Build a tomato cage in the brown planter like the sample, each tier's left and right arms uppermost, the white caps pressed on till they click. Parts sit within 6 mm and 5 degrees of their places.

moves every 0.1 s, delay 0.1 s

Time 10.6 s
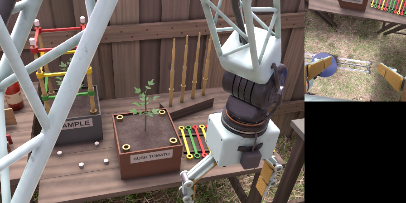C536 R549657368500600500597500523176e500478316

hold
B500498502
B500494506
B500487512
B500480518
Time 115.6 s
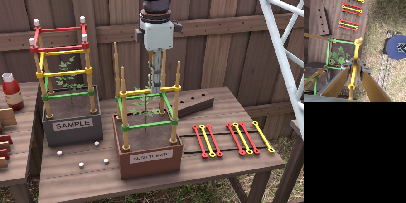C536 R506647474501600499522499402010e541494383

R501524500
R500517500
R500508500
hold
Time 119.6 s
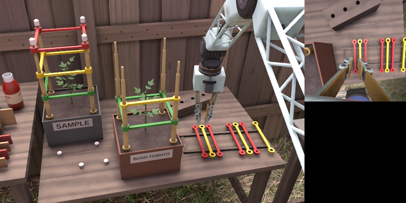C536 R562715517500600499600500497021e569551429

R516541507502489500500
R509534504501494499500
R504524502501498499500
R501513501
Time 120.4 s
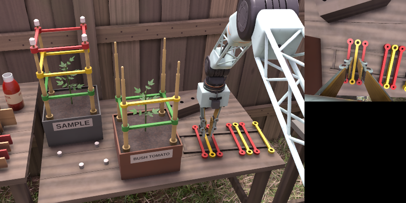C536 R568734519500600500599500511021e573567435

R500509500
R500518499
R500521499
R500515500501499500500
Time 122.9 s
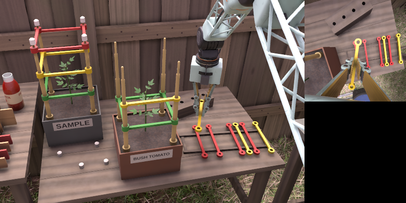C536 R556699516500600502598500478010e566542425

R482450494499514500500
R481449494499514500500
R481450495498515501500
R481450494498515501500
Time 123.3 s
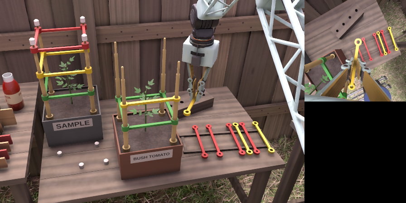C536 R548678514500600502591500458010e562529417

R480450493499515500500
R479451492499515500500
R477452492499515500500
R476454491499515500500
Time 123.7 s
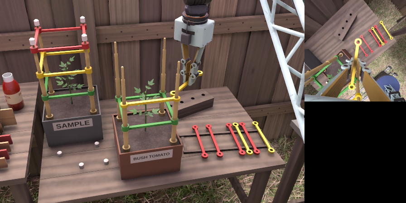C536 R540657511500600501579501438010e558517409

R474454491499516500500
R473454491499516501500
R471456493499516501500
R470457496499516500500
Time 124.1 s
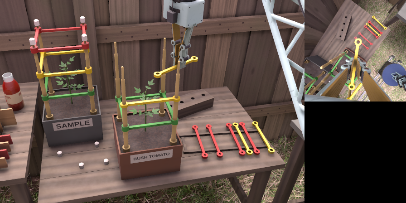C536 R528637508500600501562501421010e553509401

R468458500499517500500
R466461507499517500500
R465465515499516501500
R467473521499515501500
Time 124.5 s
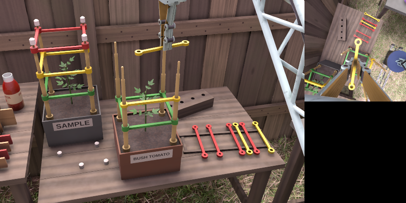C536 R514618510501600501540500408010e547507398

R472481525500513501500
R479491523500509501500
R486499518500506501500
R493503511501503501500
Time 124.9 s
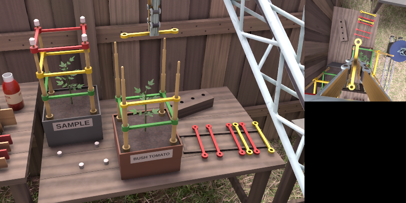C536 R504611519501600499524499403010e540520406

R497502505
hold
hold
hold
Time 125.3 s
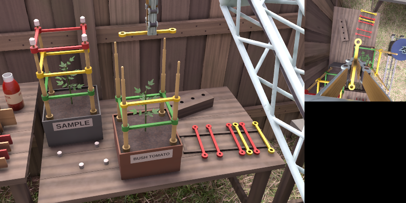C536 R503611521500600500522500402010e539524409

hold
hold
R500501500
hold
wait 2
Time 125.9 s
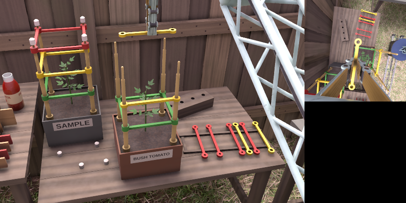C536 R503612521500600500522500402010e539524409

R494501499
R487502498
R484504497
R485506497500501499500
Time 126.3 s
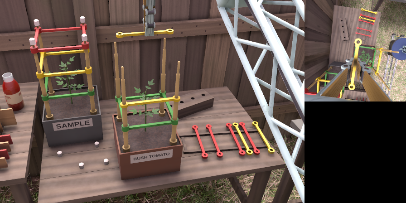C536 R499612521500600500522500402010e538525409

R490511498
R496519499
R500528500
R501535500
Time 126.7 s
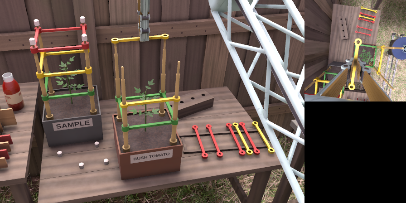C536 R496618520501600500521500402010e535527409

R500542501
R500546500
R500547500
R500545500
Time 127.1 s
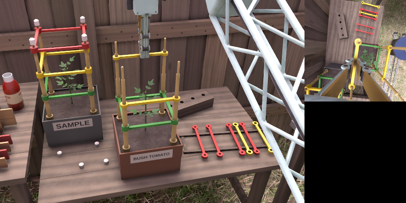C536 R496640520501600499521499402010e534531412

R500539500
R500534500
R500524500
R500517500
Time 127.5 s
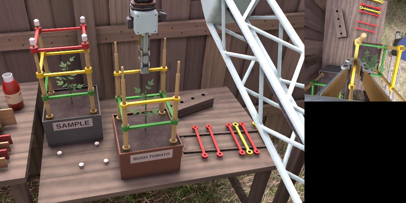C536 R496653520501600500521499402010e533535414

R500508500
hold
hold
hold
hold
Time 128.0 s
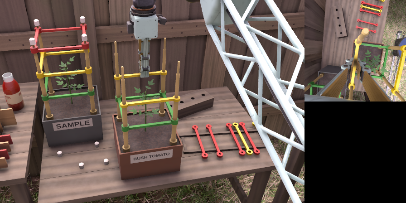C536 R496656520500600500521500402010e533536414

R500500500500500500510
hold
hold
hold
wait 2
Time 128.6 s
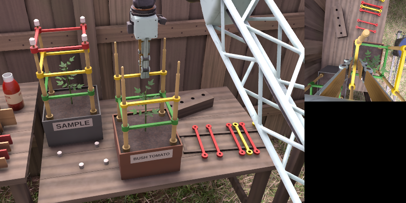C536 R496656520500600500521500402021e533536414

R500495500
R500483500
R503475497500498500500
R509474492500495500500
R518481485500492500500
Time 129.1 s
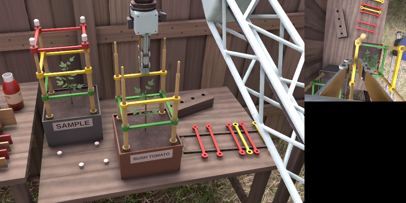C536 R497649519500600500523500403021e535530411

R530490477500487500500
R539501473499483500500
R544511474499482500500
R545520482499482499500
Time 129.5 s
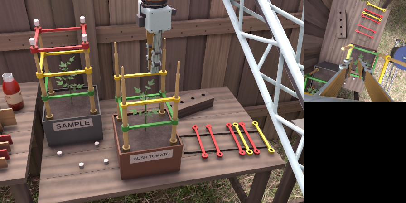C536 R507646511500600501540501408021e541518405

R545526491499483499500
R544531500498484499500
R543534506498485499500
R542534509499486499500
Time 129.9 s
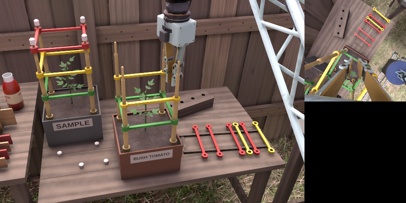C536 R526657505500600501562501421021e551514405

R541535510500486499500
R542534511501486499500
R542534511500486499500
R541533512500485500500
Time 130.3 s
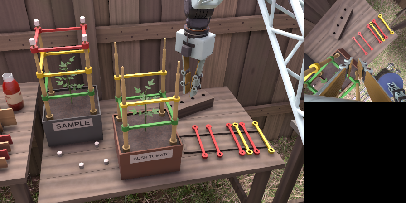C536 R547673509500600500579500439021e563523414

R541534512501485500500
R542533512502486499500
R542534511501486499500
R541534512501486499500
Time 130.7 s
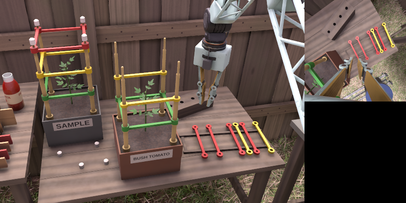C536 R562686513499600499589500455021e570531419

R541535512501486499500
R540535512501486499500
R541535512501486500500
R541535512502486500500
